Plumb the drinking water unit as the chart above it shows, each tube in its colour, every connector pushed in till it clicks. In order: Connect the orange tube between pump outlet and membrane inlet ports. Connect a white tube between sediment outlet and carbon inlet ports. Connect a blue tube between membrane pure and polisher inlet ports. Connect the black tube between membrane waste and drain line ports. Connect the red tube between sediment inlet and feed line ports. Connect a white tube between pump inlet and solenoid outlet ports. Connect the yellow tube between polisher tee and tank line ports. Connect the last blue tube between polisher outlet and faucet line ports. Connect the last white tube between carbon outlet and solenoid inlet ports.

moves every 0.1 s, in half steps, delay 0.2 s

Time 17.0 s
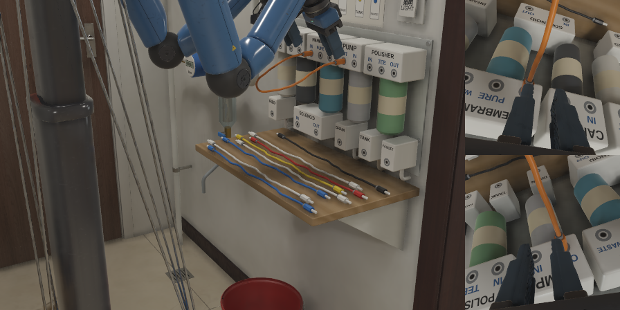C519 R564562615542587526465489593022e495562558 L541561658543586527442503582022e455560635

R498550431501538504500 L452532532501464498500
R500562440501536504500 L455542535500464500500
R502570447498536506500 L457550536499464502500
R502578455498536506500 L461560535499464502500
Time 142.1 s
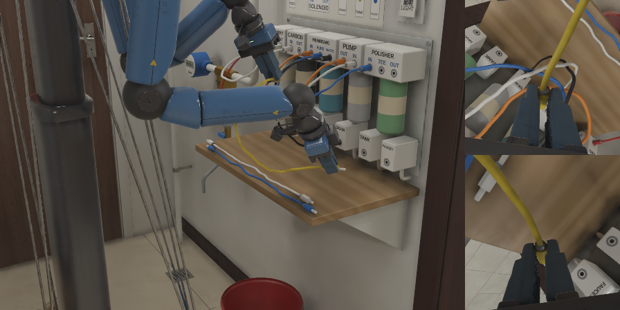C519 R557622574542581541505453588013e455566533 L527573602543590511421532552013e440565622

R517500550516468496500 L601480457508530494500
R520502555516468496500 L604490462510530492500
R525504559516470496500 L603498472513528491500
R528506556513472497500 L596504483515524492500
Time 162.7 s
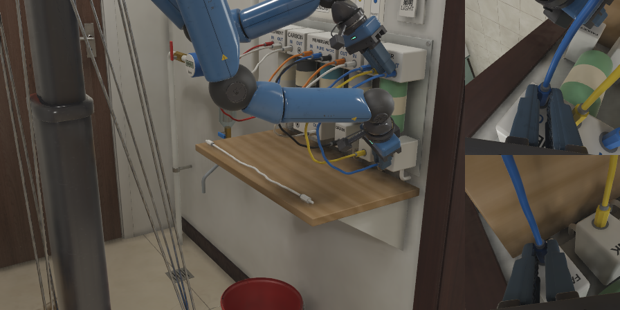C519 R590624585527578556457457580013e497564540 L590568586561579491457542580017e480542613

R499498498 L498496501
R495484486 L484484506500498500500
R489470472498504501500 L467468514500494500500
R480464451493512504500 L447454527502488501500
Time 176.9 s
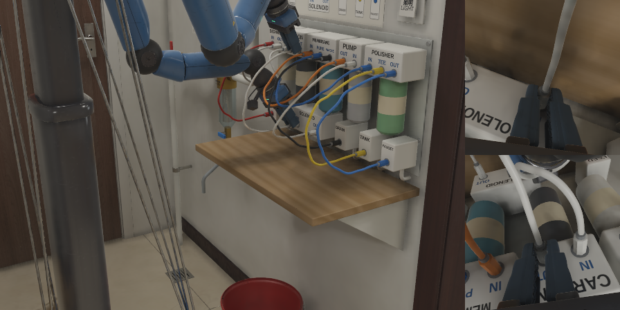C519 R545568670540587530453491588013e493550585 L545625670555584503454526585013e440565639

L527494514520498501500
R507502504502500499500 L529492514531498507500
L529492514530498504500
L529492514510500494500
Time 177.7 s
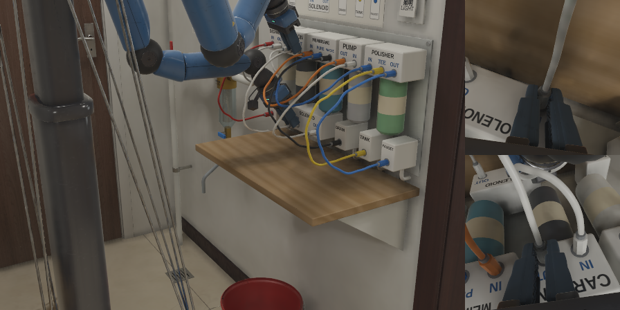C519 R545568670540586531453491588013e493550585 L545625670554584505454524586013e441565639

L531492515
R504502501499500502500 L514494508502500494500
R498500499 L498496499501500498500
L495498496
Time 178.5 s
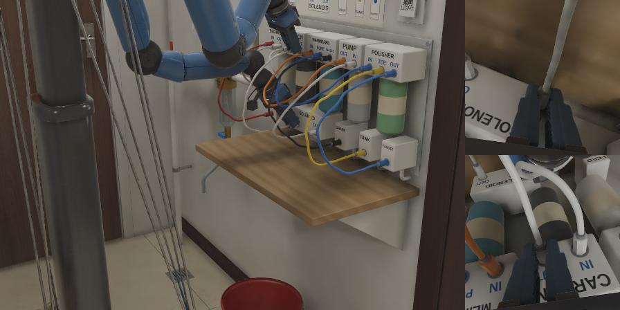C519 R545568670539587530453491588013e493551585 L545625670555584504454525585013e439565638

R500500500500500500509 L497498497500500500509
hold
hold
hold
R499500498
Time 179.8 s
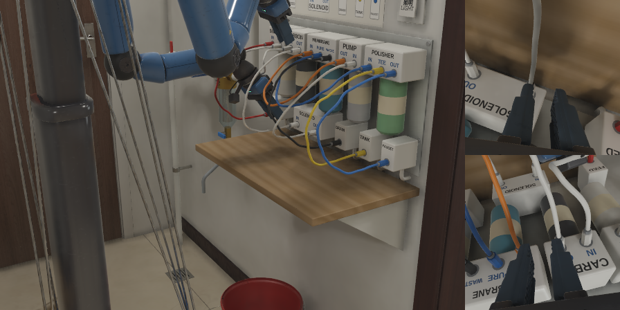C519 R536559656540586532452490587022e489555579 L530617669557582510455521587022e425567633

R467530408498502499500 L436506482512496501500
R469538409 L439510479510496501500
R472542407496500499500 L437510472507496498500
R474544408494500498500 L432508469503496497500
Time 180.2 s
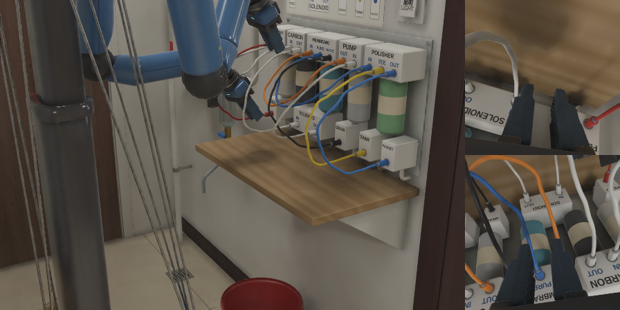C519 R528563636540585533452489587022e482563562 L515617666556580519453513587022e409567627

R477546409 L427506465
R481548410496502499500 L427504463499500502500
R485550413494502498500 L432500462498502506500
R489550420 L435496463495502511500
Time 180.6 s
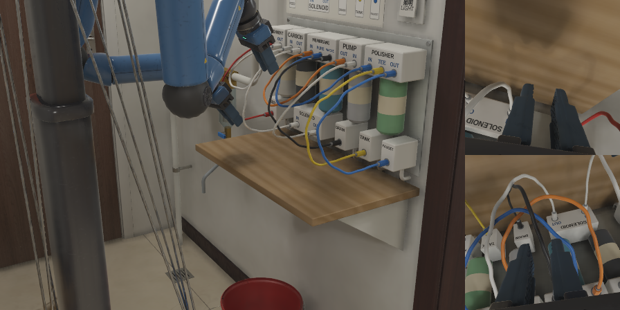C519 R523571618541586531452492587022e474567540 L502619660557579522451511587022e393563622

R492544431496500499500 L443496466494504513500
R495536445 L452494470495504511500
R495530457498500499500 L463494477496502507500
R496520470498500499500 L475496485498500506500
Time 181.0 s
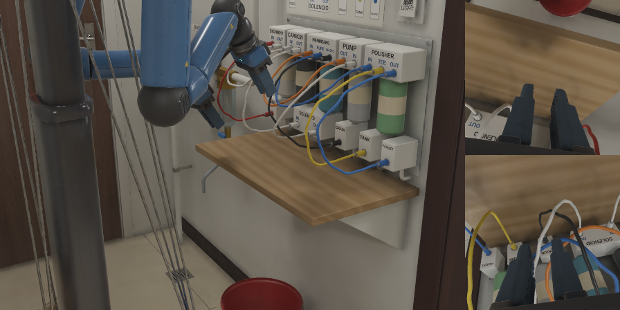C519 R520582600542586528453495588022e464565519 L488618652552583519452511587022e381558620

R497512482 L484498489499500504500
R500504494
hold
R502500501
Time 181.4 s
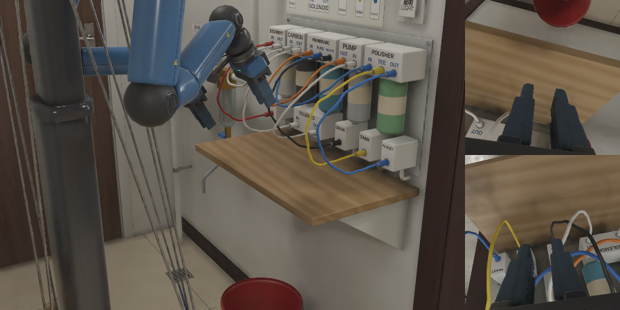C519 R519587593542586527452496588022e459563511 L482617648549586517452510587022e376555621

hold
hold
hold
hold
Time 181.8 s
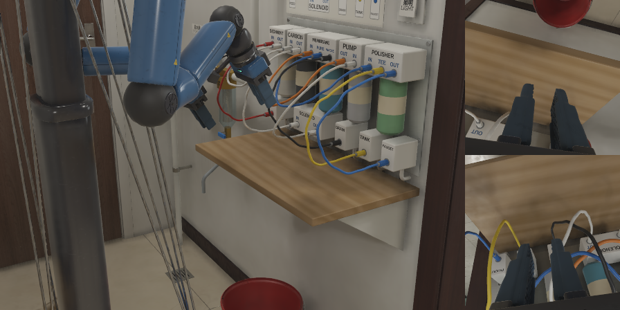C519 R520587593542587527453496588022e459563511 L482617648548586516452510587022e376555621

hold
hold
hold
hold
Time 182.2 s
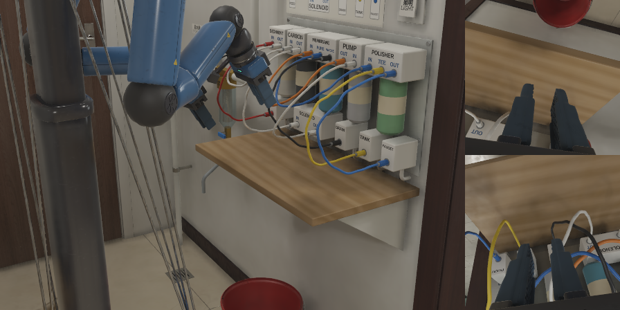C519 R520587593542587527453496588022e459563511 L481617648548586516452510587022e376555621

hold
hold
hold
hold
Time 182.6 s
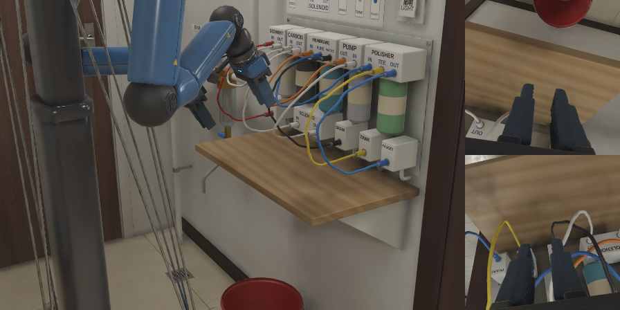C519 R520587593542587527453496588022e459563511 L482617648548586516452510587022e376555621

done
